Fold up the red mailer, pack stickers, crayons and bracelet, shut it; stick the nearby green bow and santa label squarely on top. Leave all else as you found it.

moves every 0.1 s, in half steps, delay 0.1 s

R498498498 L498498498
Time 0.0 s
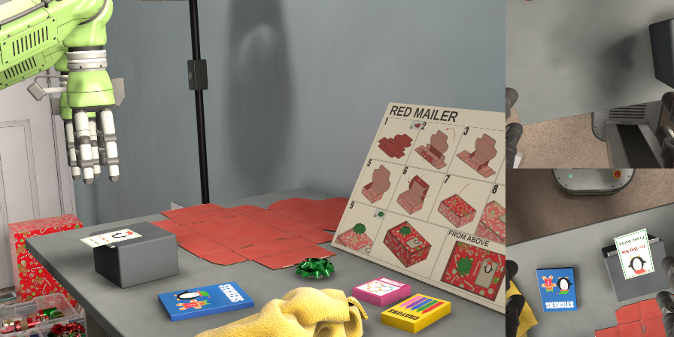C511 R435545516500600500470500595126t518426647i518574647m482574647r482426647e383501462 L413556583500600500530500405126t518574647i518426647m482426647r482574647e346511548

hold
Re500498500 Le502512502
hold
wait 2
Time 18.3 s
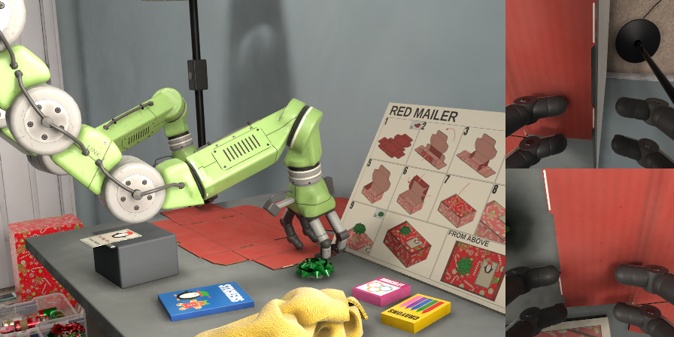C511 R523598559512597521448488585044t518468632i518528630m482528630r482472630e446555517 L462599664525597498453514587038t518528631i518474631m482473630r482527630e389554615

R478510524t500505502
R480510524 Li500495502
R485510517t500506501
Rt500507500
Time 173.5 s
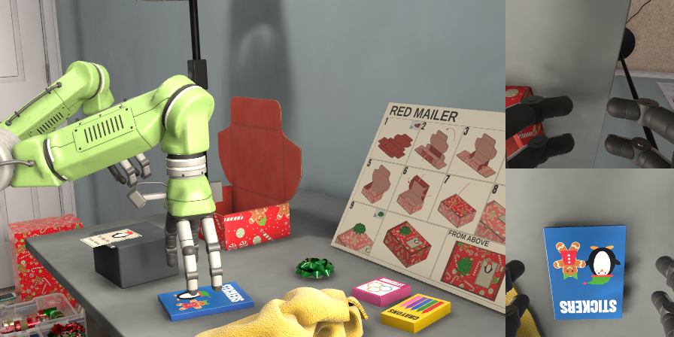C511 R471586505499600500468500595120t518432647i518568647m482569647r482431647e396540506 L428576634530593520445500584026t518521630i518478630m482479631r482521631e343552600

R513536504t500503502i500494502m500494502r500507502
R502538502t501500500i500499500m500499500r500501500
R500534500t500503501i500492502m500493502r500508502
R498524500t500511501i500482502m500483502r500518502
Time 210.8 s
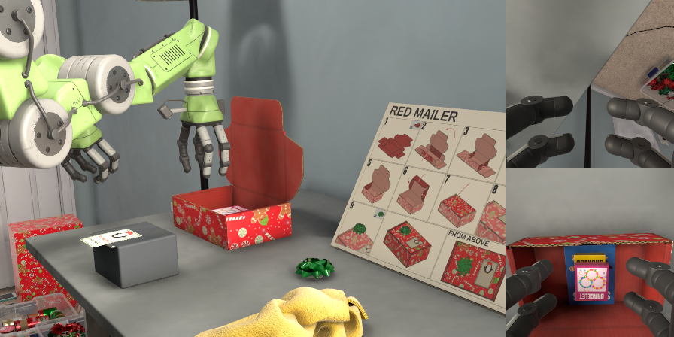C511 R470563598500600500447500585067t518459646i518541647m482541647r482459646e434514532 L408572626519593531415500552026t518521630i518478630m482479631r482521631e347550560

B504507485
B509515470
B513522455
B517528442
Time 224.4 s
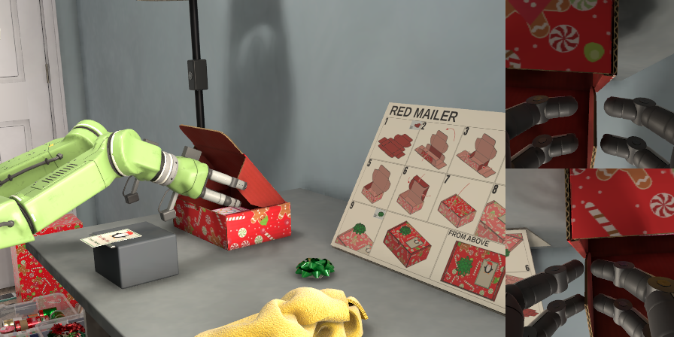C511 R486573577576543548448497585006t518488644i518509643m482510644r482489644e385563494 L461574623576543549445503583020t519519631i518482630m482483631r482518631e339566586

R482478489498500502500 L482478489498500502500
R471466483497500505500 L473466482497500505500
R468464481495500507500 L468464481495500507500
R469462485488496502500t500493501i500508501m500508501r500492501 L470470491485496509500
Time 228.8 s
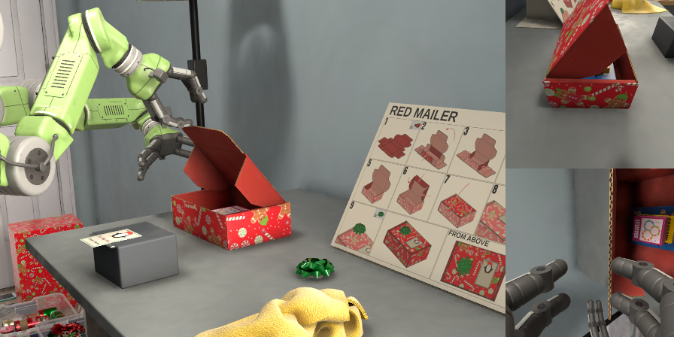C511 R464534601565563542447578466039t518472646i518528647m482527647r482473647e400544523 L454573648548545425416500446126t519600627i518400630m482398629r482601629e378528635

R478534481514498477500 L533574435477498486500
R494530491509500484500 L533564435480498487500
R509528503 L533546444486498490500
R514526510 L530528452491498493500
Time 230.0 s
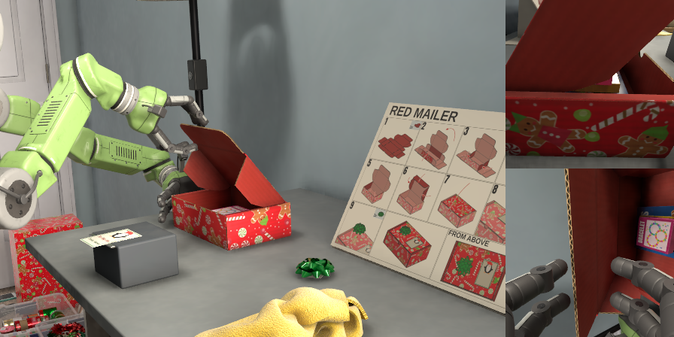C511 R465545602573550547458586473039t518473646i518528647m482527647r482473647e395555512 L467591627553524418416500446126t519601628i518400630m482398629r482600630e385540629

Lt500489509i500512508m500513508r500488508e492524491
Lt500488509i500511508m500512508r500489508
Lt500489508i500500499m500512508r500488508
Lt500498501i500498498m500511507r500489507
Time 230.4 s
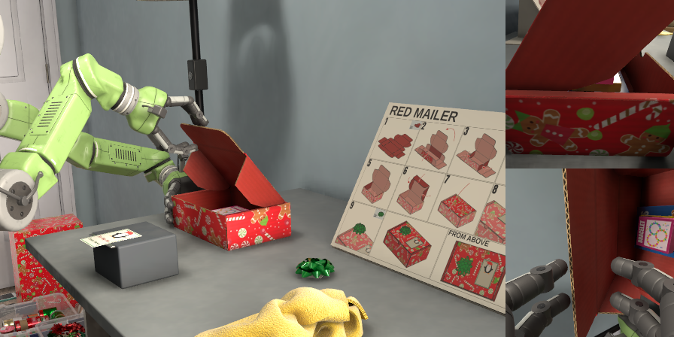C511 R465546602573550547458586473039t518473646i518528647m482527647r482473647e395556512 L467591627553524419416500446126t519587639i518413639m482414639r482586639e384543628

Lt500498500i500511505m500504501r500494502
Lt500495502i500515508m500511504r500492503
Lt500494502i500515507m500512504r500490503
Lt500493503m500512505r500487505
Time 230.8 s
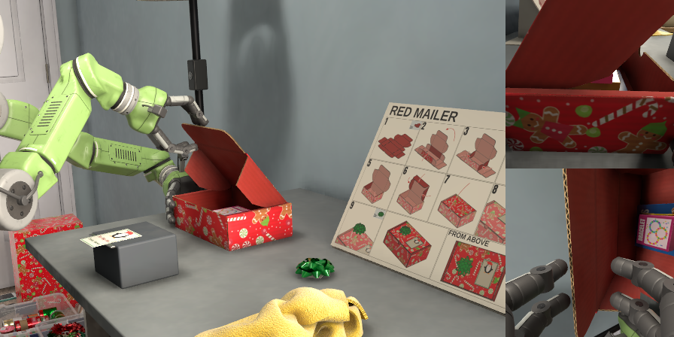C511 R465545602573550547458586473039t518473646i518528647m482527647r482473647e395555512 L467590627553524419416500446126t519584641i518416640m482417641r482583642e384543628

Lt500492504i500513506m500512505r500485506
Lt500492504i500514507m500514506r500484507
Lt500491504i500516507m500516506r500483507
Lt500490504i500518507m500518506r500482506
R499498496 L499498496t500489505i500519508m500519507r500480507
L499496494t500488505i500520508m500521507r500478507
Lt500487505i500522508m500522508r500477508
Lt500486505i500523508m500524508r500476508
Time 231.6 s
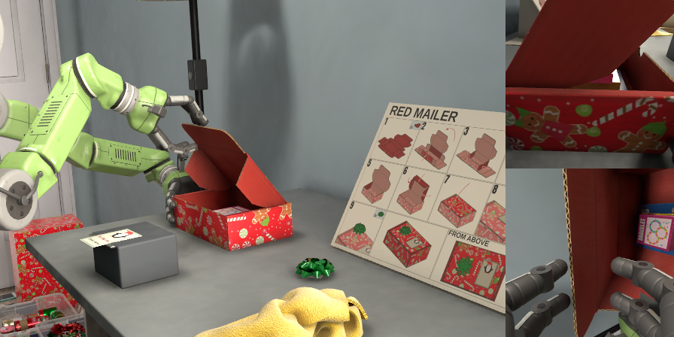C511 R465545601573550547458586473039t518473646i518528647m482527647r482473647e395555512 L467590627553524419416500446126t519582641i518417640m482418641r482582642e384544628

Lt500485505i500525509m500526508r500474508
Lt500485506i500526509m500528509r500472509
R501498496t500505500i500494500m500494500r500506500 L500498498t500484506i500527509m500529509r500471509
R505496491t500511500i500488500m500489500r500511500 Lt500483507i500529510m500531509r500469509
R506496489t500505500i500494500m500495500r500505500 Lt500482507i500530510m500532509r500467509
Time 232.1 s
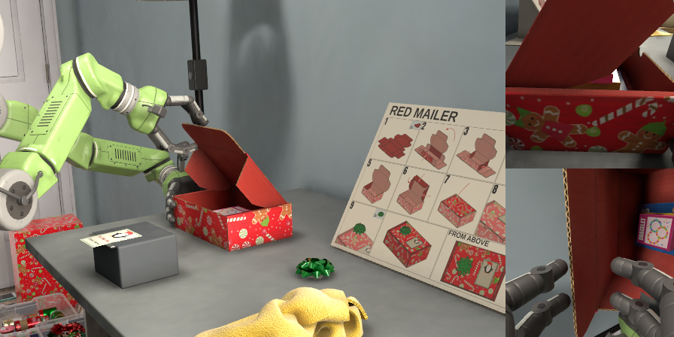C511 R465545601573550547458586473037t518474646i518527647m482526647r482474647e395555512 L467590626553524419416500446126t519581641i518417641m482419641r482582642e384544628

Rt500505500i500494500m500495500r500505500
R499498496500502500500t500505500i500494500m500495500r500505500
hold
Rt500499500i500494500m500495500r500506500
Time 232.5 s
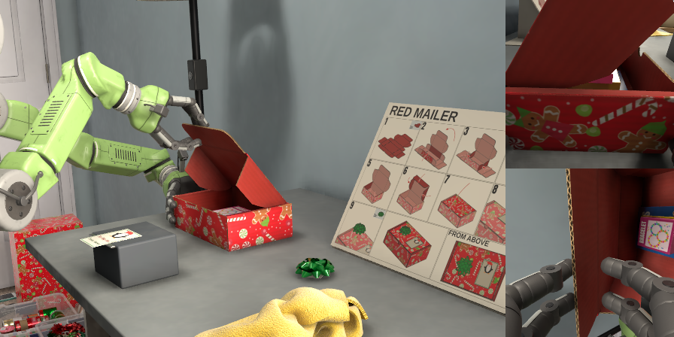C511 R466545600573550546458586473020t518482647i518517647m482518647r482481647e395555512 L467590626553524418416500446126t519581641i518417641m482419641r482581642e384544628

Ri500494500m500495500r500506500
Ri500494500m500495500r500501500
Ri500494499m500495500 Lt500481506i500529509m500533509
Ri500494499m500494500
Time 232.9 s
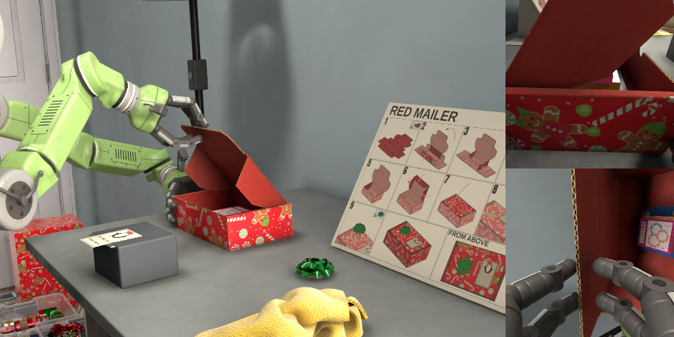C511 R466545600573550546457586473013t518481647i518510647m482512647r482485647e395555512 L467590626553524418416500446126t519581641i518417641m482419641r482581642e384544628

Rm500494500
Rt500501500i500499500m500499499r500503499
Rt500513495i500484491m500484491r500520491
Rt500525488i500469479m500469479r500536480
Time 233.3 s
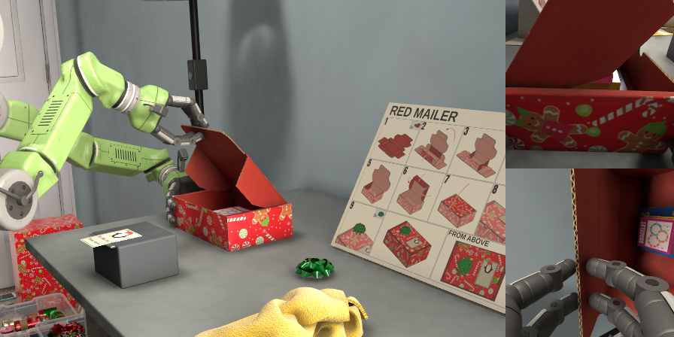C511 R466545600573550546457586473008t518481647i518505646m482506647r482485647e395555512 L467590626553524419416500446126t519581641i518418641m482419641r482581642e384544628

Rt500530483i500462468m500463470r500543469
Rt500526484m500466472
Rt500525485i500463470 Li500527509m500534509
R500498498505500491500r500541470
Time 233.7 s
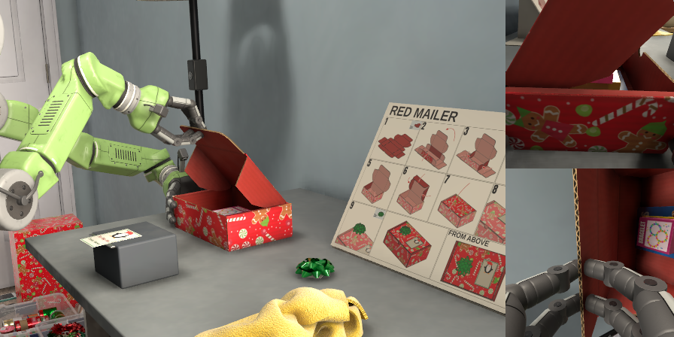C511 R466545600573551546457586473000t518489644i518501644m482501643r482489646e395555512 L468590626553524419416500446126t519581641i518418641m482419641r482581642e384544628

R500498498515500479500
R497500496519500470500
R497502494522500466500
R495508495522500464500
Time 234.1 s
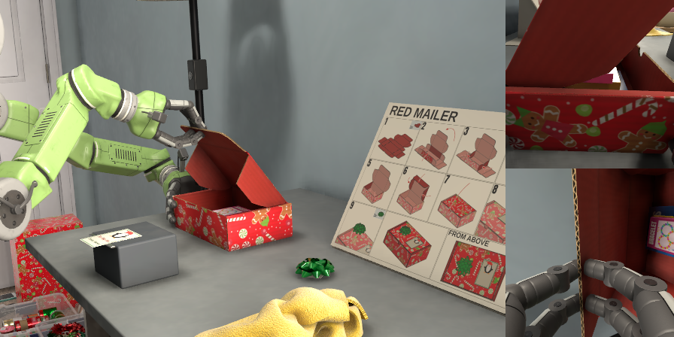C511 R467545600577542548464591478000t518488644i518501644m482502643r482489646e393559507 L468590626553524418416500446126t519581641i518418641m482419641r482581642e384543628

R493516493520500466500
R488522492516498475500
R486526492510498486500
R488530492
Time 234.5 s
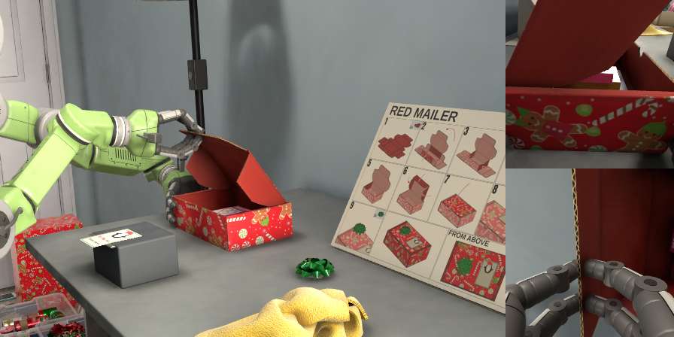C511 R466548600584516553487599492000t518488644i518501644m482502643r482489646e389564498 L468590626553524419416501446126t519581641i518418641m482419641r482581642e384544628

R491532493
R493536495500500498500
R497540496498500500500
R500540498497500505500t500513494i500480488m500481489r500524488
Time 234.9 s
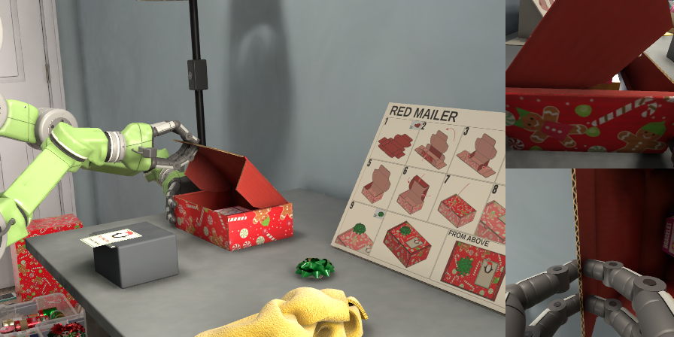C511 R463552598584512553489599494000t518488644i518501644m482501643r482489645e388565494 L467590626553524419416500445126t519580641i518417640m482418641r482581642e384543628

R500540500493500507500t500500501i500500501m500500501r500500501
R502540502493500507500t500499500i500501500m500501500r500499500
R502538502493500509500t500499500
R504532501493500509500
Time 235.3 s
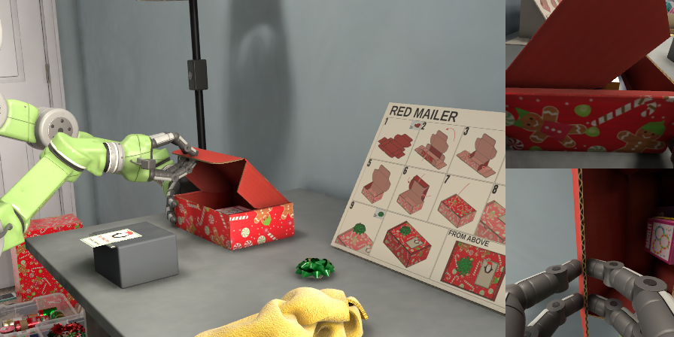C511 R462559598583515553487599492000t518486645i518502645m482503644r482486646e388566493 L468590627553524419416499445126t519580642i518416640m482418641r482580642e384543628

R507530503493500509500i500500499m500500499r500502500
R509530505493500509500t500494500i500507499m500507500r500496500
R511530506492500510500t500490501i500516500m500515501r500495500
R516528507490502514500t500490501i500517500m500515501r500496500
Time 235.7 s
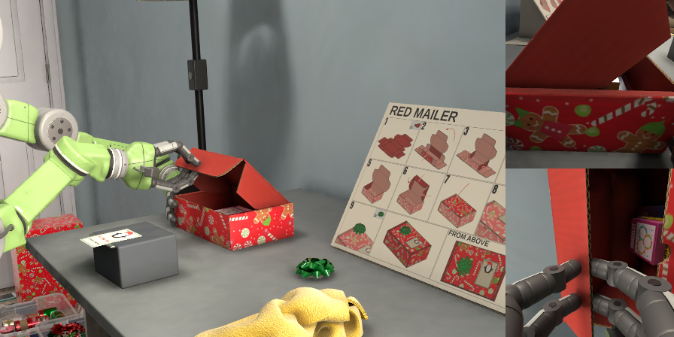C511 R463564598582521553482598489006t518485645i518506645m482507644r482483646e388566493 L468590627553524419416500445126t519580642i518416640m482418641r482580642e384544628

R518524509487502519500t500493502i500514502m500512502r500497501
R516516507489500516500t500499501i500505501m500505501r500498501
R509510503t500502501i500501501
Rt500504500 Li500527509m500536509r500469508
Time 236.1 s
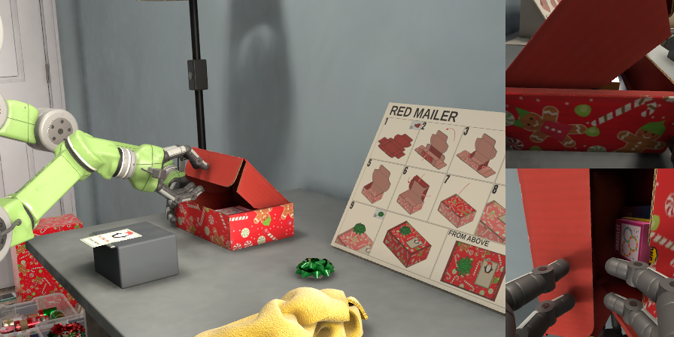C511 R466568600580531551474595484032t518474646i518522646m482521646r482477646e389565497 L468590627553524419416499445126t519580642i518416640m482418641r482580642e384544628

Rr500500501
Rm500500501r500501501
hold
Rr500502501
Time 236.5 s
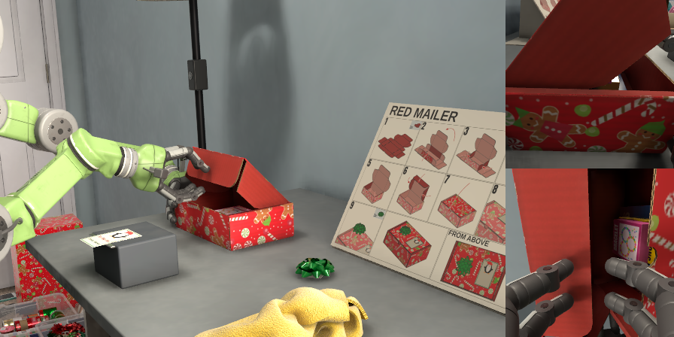C511 R466569600579533551472594483028t518478646i518522646m482522646r482476647e389565498 L468590627553524419416500445126t519580642i518416640m482418641r482580642e384544628

hold
R497502496t500497500i500503500m500503500r500499501
R488500490r500498500
R481498485
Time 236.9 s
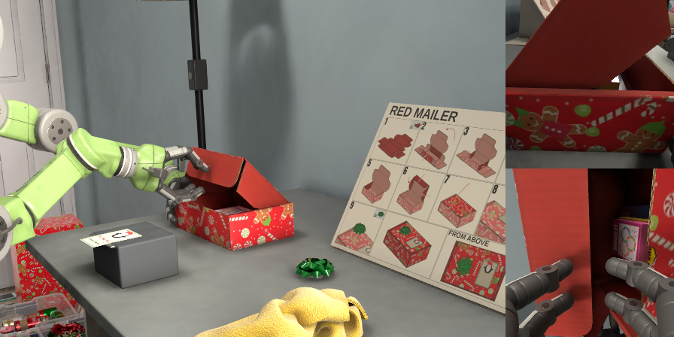C511 R465569600579533551472594482031t518477646i518523646m482523647r482476647e389565498 L468590627553524419416500445126t519580642i518417640m482418641r482580642e384544628

R479496483498502502500 Lm500537509
R474494480497502505500t500497500i500503500m500504499r500498499
R465488476493500507500m500503500
R459480473493500509500
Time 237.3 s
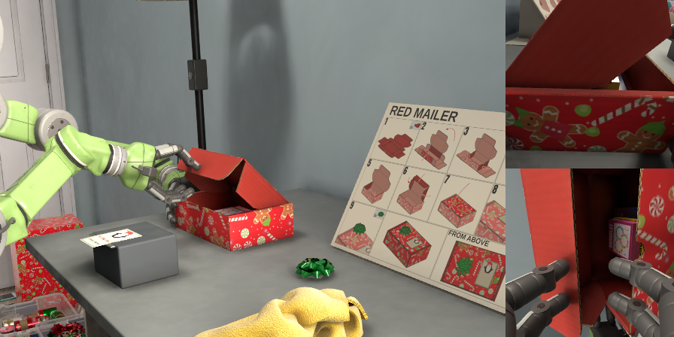C511 R461568597579534550471594482035t518474647i518525646m482525647r482472647e388564494 L468590626553524419416500445126t519580642i518417640m482418641r482580642e384544628

R456476471494500511500t500499500
R461464476491500516500
R470448481485500521500r500501500
R482430489482500525500
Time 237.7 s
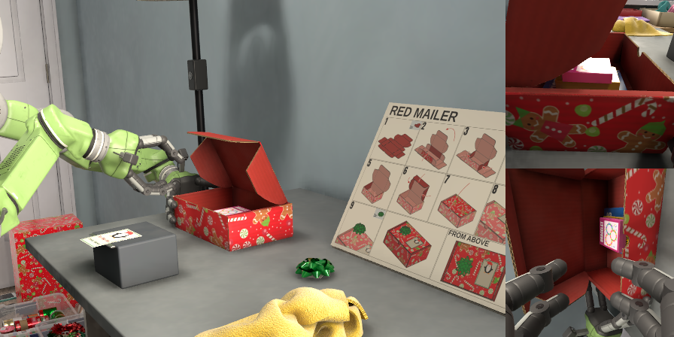C511 R452562591575545548462589476040t518472647i518528646m482528647r482471646e388561491 L467590626553524419416500446126t519580642i518417640m482418641r482581642e384544628

R491416495481502530500 Li500525509m500538509
R502412502479500532500
R511418506479500532500
R526438512481500530500
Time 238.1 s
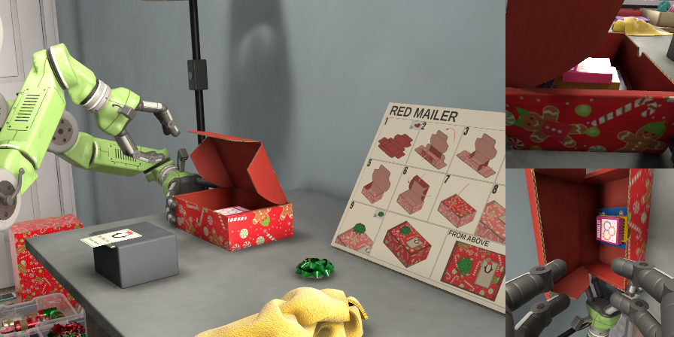C511 R451546591564566540445576465040t518472647i518528646m482528647r482472646e391554505 L467590626553524419416500446126t519580641i518417640m482418641r482581642e384544628

R544468521484500525500
R557492527487500520500
R562504530489500518500
R562508530491500518500
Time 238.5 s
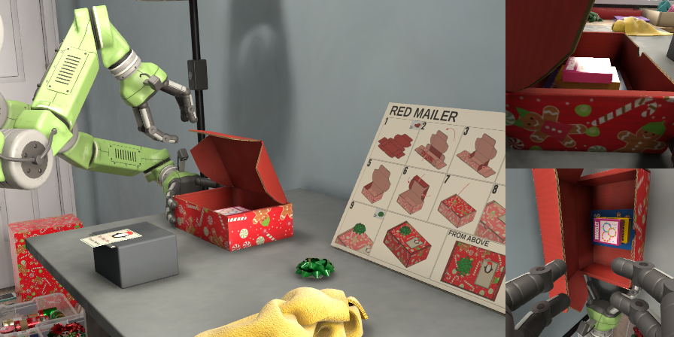C511 R460541595551580532433560457040t518472647i518528646m482528647r482472646e400541521 L468590626553524419416500446126t519580641i518417640m482418641r482581642e384544628

R562508530491500518500
R548506522494500513500
hold
R504500499500500500500
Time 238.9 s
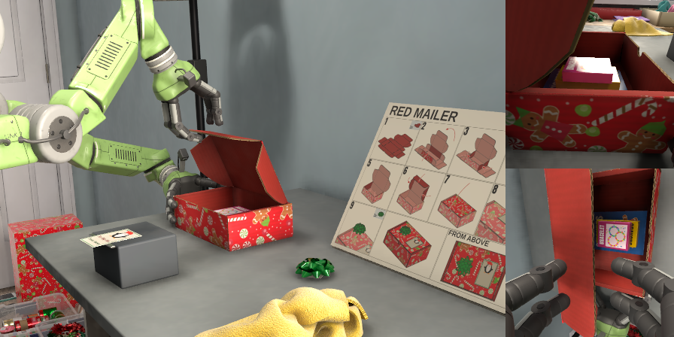C511 R471543601542587526426549454040t518472647i518528646m482528647r482472646e410533531 L468590627553524419416500446126t519580641i518417640m482418641r482581642e384544628

Lm500539510r500470509
R498498498
hold
hold
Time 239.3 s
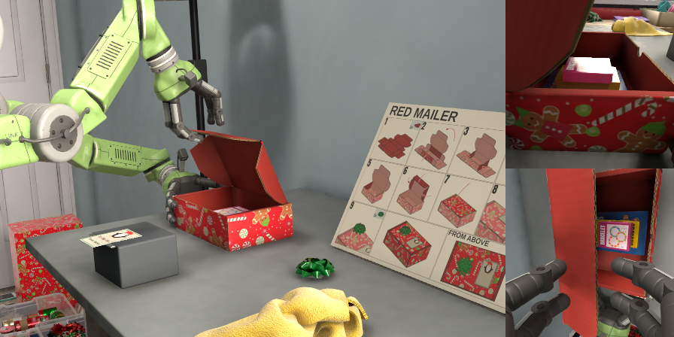C511 R471543601542587526426550454040t518472647i518528646m482528647r482472646e410533531 L467590626553524419416500446126t519580641i518417640m482418641r482581642e384544628

R503480481502498502500 Lt500487505i500518507m500529508r500477507
R510462462503498504500e512490490 Lt500496502i500506503m500509504r500492503e503496504
R524466449508494509500e524494484 Lt500501500i500499500m500499500r500501500e505494503
R537484445511492514500e532496474 Lt500501499i500499499m500499499r500501499
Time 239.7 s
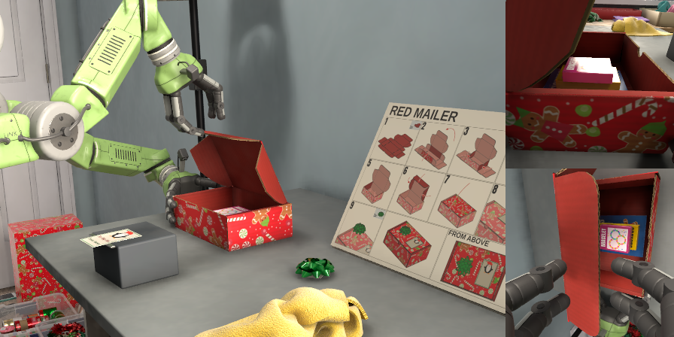C511 R472539598541587528426549454040t518472647i518528646m482528647r482472646e411532530 L467590626553524419416500446126t519581641i518416640m482418641r482582641e384543628

R547494443511490518500e540498473 Lt500501499i500499499m500499499r500501499
R549498443511490518500e542494472 Lt500501499i500499499m500499499r500501499
R547498443511490518500e540490471 Lt500506496i500494497m500494496r500506496
R545498443511490518500e540484471 Lt500514489i500486491m500486491r500515490e500502500
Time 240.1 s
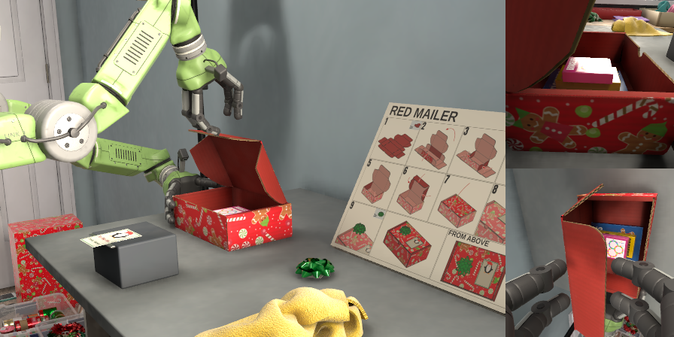C511 R482538586527589538424544452040t518472647i518528646m482528647r482472646e418531525 L468590626553524418416500446126t519584639i518413638m482415639r482584640e384543628

R545506445513490518500 Lt500517487i500486491m500484490r500517489
R548514447513492518500 Lt500511491
R543522456509494517500 L498496500t500505497
R536528463507496515500 L495494505i500497498
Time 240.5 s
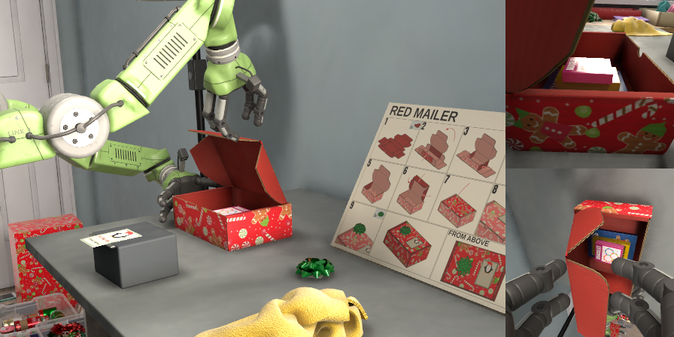C511 R491539575512587547422537451040t518472647i518528646m482528647r482472646e426529518 L467590626553524418416500446126t519599628i518400630m482399630r482600630e384544628

R530534472504496511500 L483488521502500502500m500499499
R526538475504498510500 L472480537507500503500
R524542477504498510500 L462468537507502505500
R523544478504498511500 L457458522507502505500
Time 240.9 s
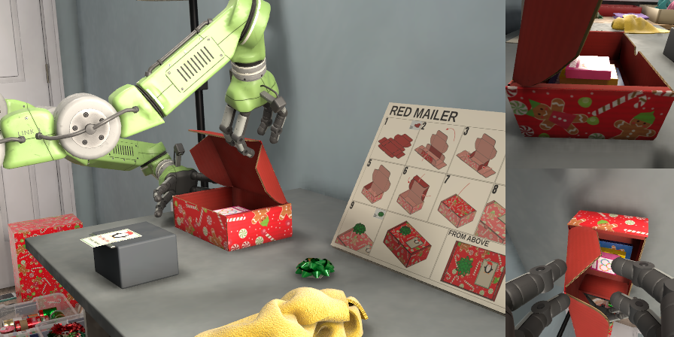C511 R498547569503586550420532450040t518472647i518528646m482528647r482472646e431529515 L464588632552527419416500446126t519601627i518397628m482399629r482600630e382542629

R525542479504498511500 L453446500507502505500
R525542479504498510500 L450436480507502503500
R524542477504498510500 L448432470505502503500
R519540480503498508500 L448432468505502503500e458494459
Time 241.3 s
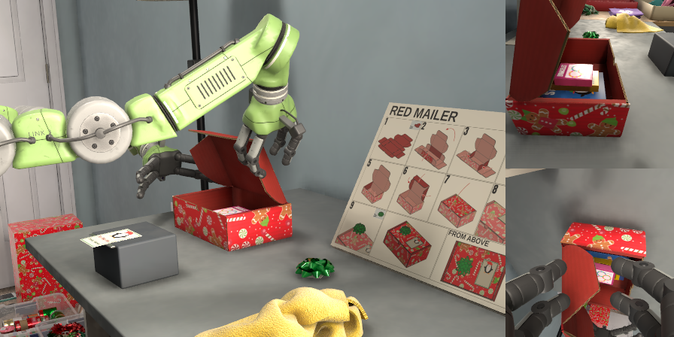C511 R503556566494585553418526448040t518472647i518528646m482528647r482472646e436530513 L454576632551534421416500446126t519601627i518397628m482399629r482600630e374541624

R503528493501498506500e511506496 L450436470505502503500e463492462
R483514507e490508502 L456444469503502504500e482496481
R472508513 L469470463
R472508513 L485496458
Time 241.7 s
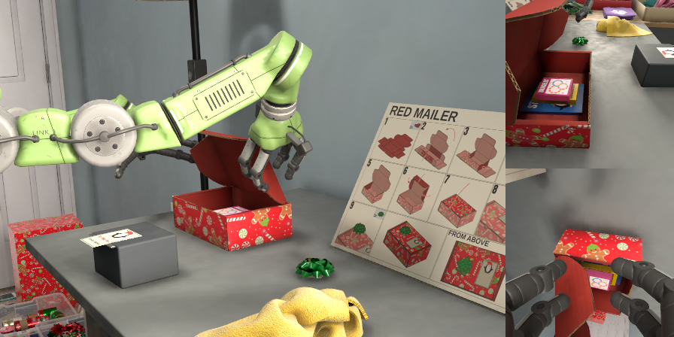C511 R504561565490584553418523448040t518472647i518528646m482528647r482472646e438531513 L446565626550538422416500446126t519601627i518397628m482399629r482600630e365540615

R474508513 L495508460
R475506510 L500506467
R477504510 L499506472
R477504510 L498504476
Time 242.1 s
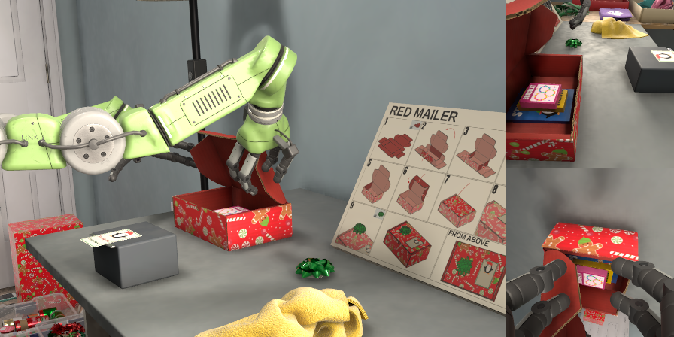C511 R498563567491584553418524448040t518472647i518528646m482528647r482472646e434534513 L444565619550538422416500446126t519601627i518397628m482399629r482600630e362543610

R480502512 L498504476i500501501
R480502512 L500502476i500502501
R480504512 L502504477i500502502
R482506511 L502504479
